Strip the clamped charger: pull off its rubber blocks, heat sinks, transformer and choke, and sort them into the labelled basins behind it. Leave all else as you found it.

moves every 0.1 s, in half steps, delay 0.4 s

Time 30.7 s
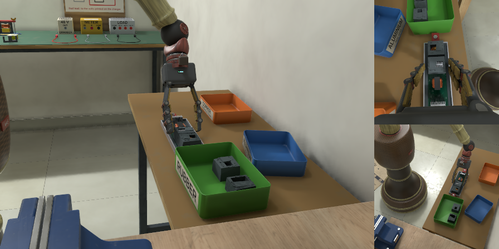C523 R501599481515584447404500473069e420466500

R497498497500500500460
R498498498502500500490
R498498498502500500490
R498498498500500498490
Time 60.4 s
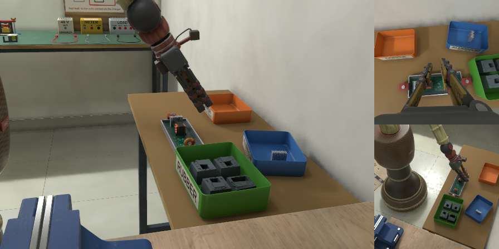C523 R507582488555582513524500403024e400446479

R469556530
R495564513
R507558504
R506544501
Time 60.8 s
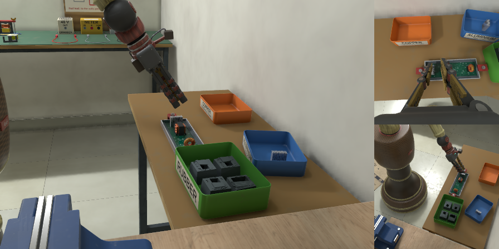C523 R492587500554583514527499404024e387449484

R502526500
R500514498
R500504498
hold
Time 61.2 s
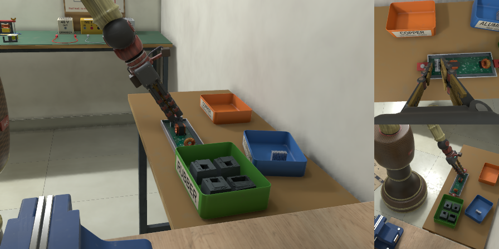C523 R492598503553583515527500404024e389458485

hold
hold
hold
hold
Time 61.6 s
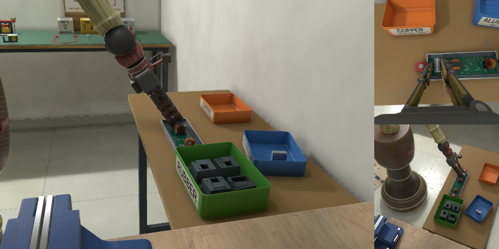C523 R492602503553583515527500404024e389463485

R500496498
R503496497
R503498497
hold
R498496498
hold
R497496497500500500476
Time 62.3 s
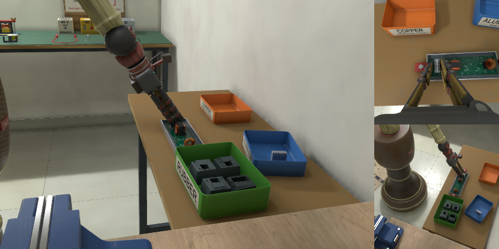C523 R493601503554583515527500404024e390463485

hold
hold
hold
hold
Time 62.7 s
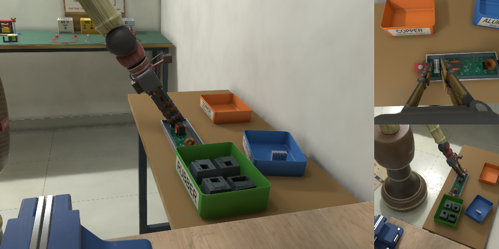C523 R493602502554583515527500404024e390463485

R498496500
hold
hold
hold
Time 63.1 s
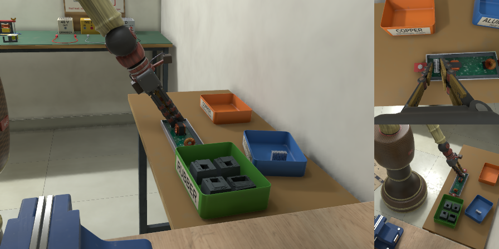C523 R493602502553583515527500404020e390463485

R498490500
R498480500
R498470500
R498456500
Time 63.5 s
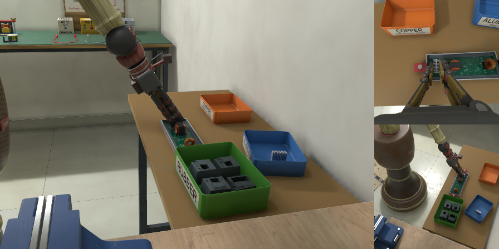C523 R493602502553583515527500404014e390463485

R496456499
R498452498
R500456498
R498470498
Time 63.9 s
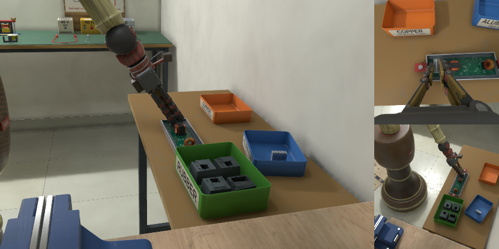C523 R493599502554583515527500404014e389461485

R498486500
hold
R498496498
hold
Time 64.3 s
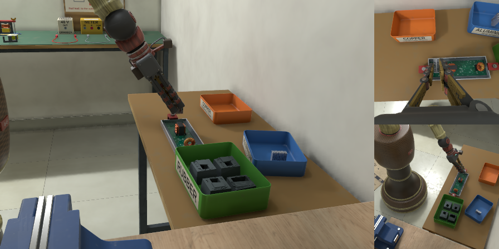C523 R493590502554583515527500404014e390452485

hold
R505496495
R517494487
R536490475
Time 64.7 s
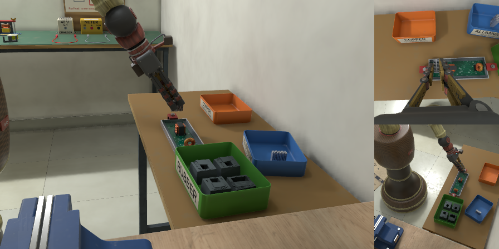C523 R493589502553583515527500404014e390450485

R553488464
R571484454
R585482447500500498500
R590482444
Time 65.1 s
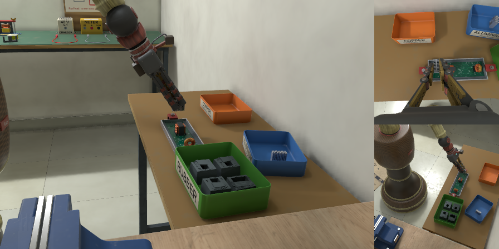C523 R496588501553583515527500404014e394450484

R592480444499504496500
R594480444499506494500
R592482444499510494500
R592486442499512494500
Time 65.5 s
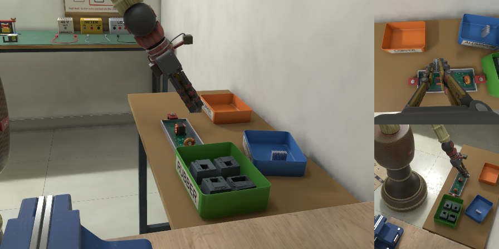C523 R509586493553583516527500404014e405448481

R594486442500516492500
R596492445502520490500
R593496446503524488500
R579516454501524488500
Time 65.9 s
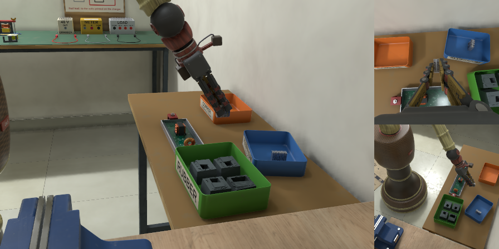C523 R528584481555582514524500403014e418451475

R566538467501520488500
R542556485500512492500
R523560497
R510552502
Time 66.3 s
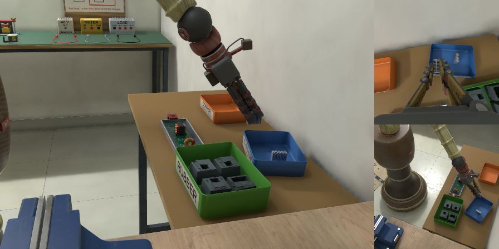C523 R548584470560580507511500401014e427459471

R503542503
R500528502
R498516502500500498510
R494506501
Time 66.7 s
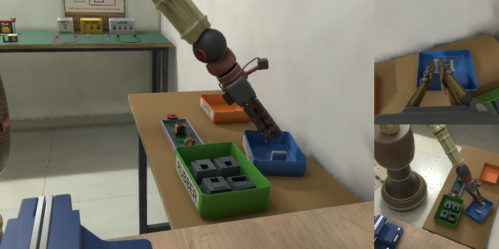C523 R559595465564577501502500400014e434473470

hold
hold
hold
hold
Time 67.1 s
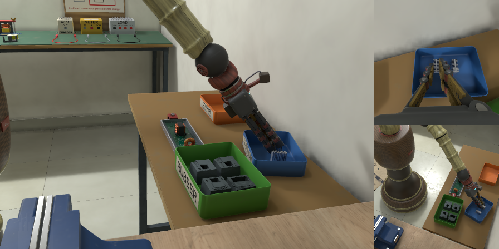C523 R561602465564577501502500400014e436480471

hold
hold
hold
R490486500
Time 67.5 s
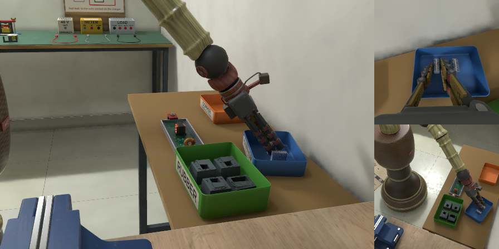C523 R561602465564577501502500400024e436480471

R486470499
R482440498
R471422500500498500526
R449416509499494504500
R422428520499488506500
R400454530500484508500
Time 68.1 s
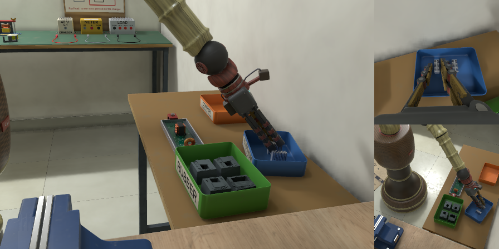C523 R560598465564576501502500400024e435478471

R386480537500480510500
R381498542500480510500
R380500544498482510500
R380502544498484508500
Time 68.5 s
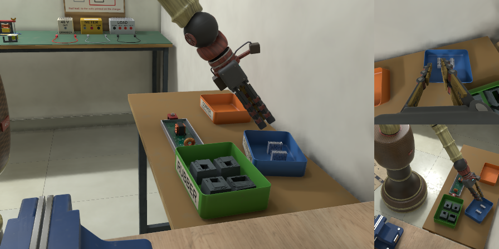C523 R550583468563578504507499400030e429461471

R382502544500486508500
R381506542501490506500
R385506541501492504500
R393518540
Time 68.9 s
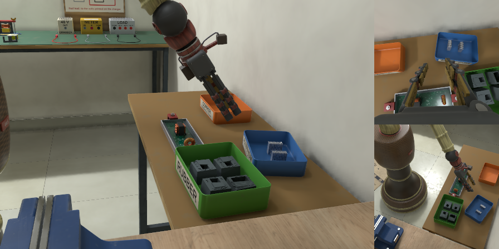C523 R524581477556582511521499402050e413448474

R415530535
R450554524500498500500
R485568513
R503568505
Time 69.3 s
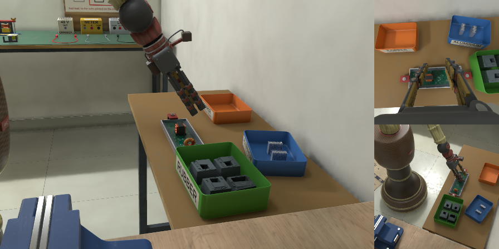C523 R501583486554583514526500404050e397445477

R506552501
R502532500
R500516500
R498504500
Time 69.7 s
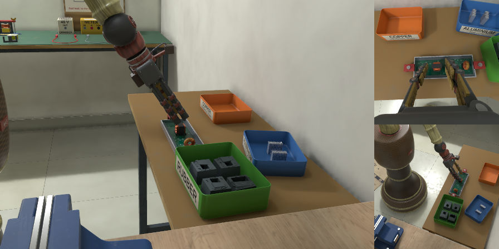C523 R495594490554583515527499404050e393454479

hold
R498498500
hold
hold
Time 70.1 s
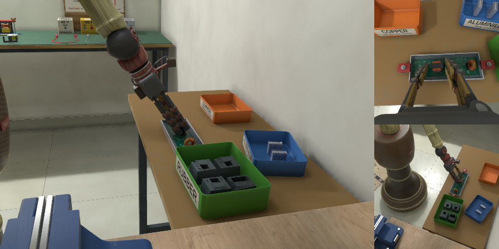C523 R496601490554583515527500404050e394462479

hold
R498496498500500500460
R498496498500500500460
R498496500502500500460
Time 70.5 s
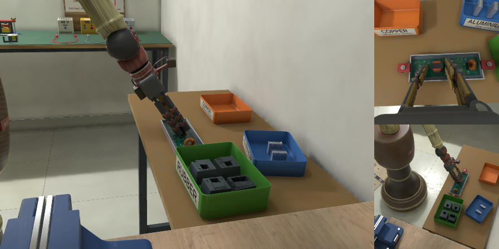C523 R497601490554583515527500404050e394462479

hold
hold
R498498500500500500460
R498498500500500500461
hold
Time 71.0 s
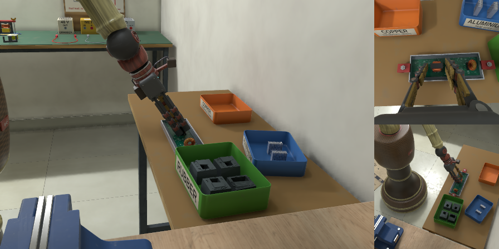C523 R497601490553583515527500404049e395462479

hold
hold
R498494500
R498486500
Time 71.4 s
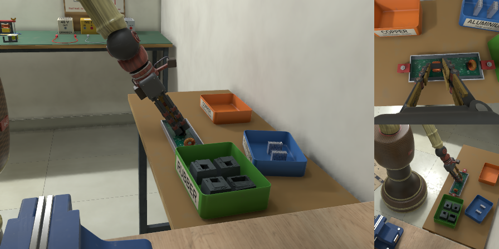C523 R497601490553583515527500404034e395462479

R498476500
R498464500
R498446500
R496444499
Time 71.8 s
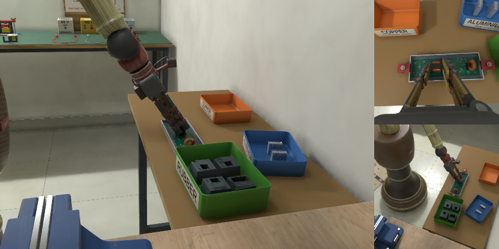C523 R497601490553583515527500404033e395461479

R498454500
R500464500
R498480500500500500500
R498490500
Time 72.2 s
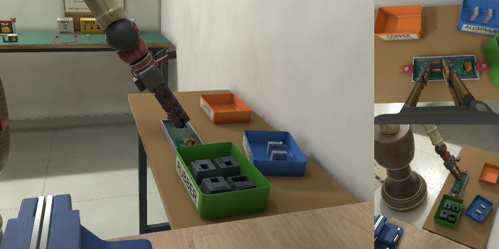C523 R496594490554583515527500404033e394456479

hold
hold
hold
R505492507
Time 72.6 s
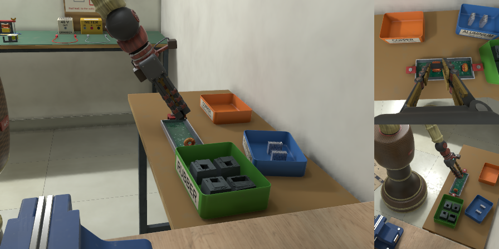C523 R497589490553583515527500404033e394450479

R515488517500500498500
R531484535501500496500
R548480553501500496500
R561476570501500494500
R569476580502500492500
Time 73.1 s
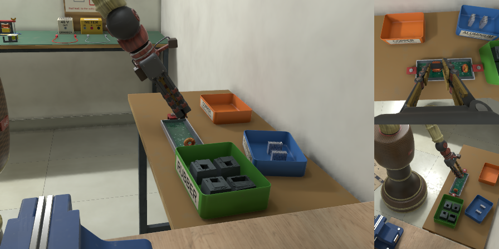C523 R497588491554583515527500404033e394449479

R572478583502500492500
R572480583502500492500
R574486583504500493500
R573496581504500493500
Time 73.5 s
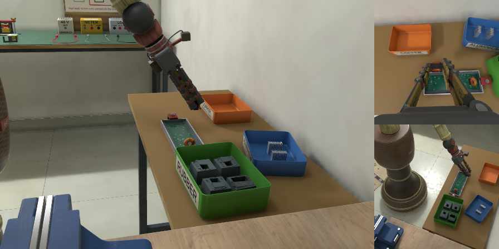C523 R510584505556581516527500404033e401450487

R566516572502500492500
R555540557501500494500
R536558532
R522564513
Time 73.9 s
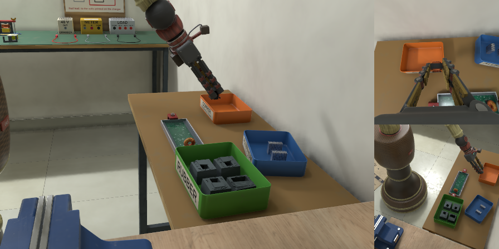C523 R524582521559579517527500404033e409452494

R510558500
R505546497
R503530497
R499518496500500498510
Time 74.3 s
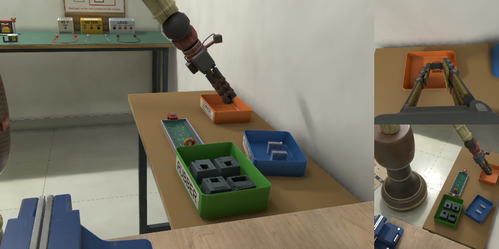C523 R535592531561577517527500404033e418463501

R498506498
hold
hold
hold
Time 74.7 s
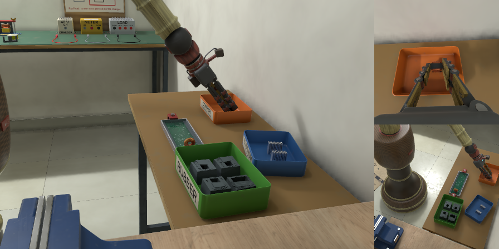C523 R537601532561577517527500404033e420474502

hold
hold
hold
hold
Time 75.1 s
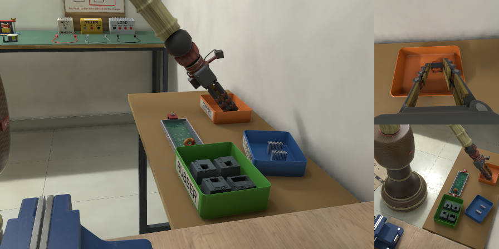C523 R537602532562577517527500404043e420476501

hold
R495496495
hold
R495496497
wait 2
R495486497
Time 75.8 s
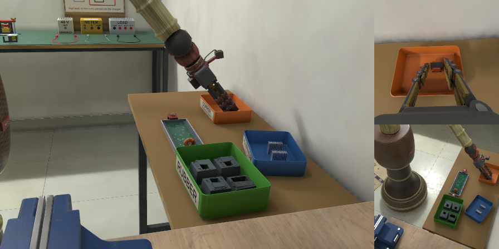C523 R537602531562577517527500404044e420476501

R491472496
R487446495
R482426490500500500479
R473414474
R461420451500500502500
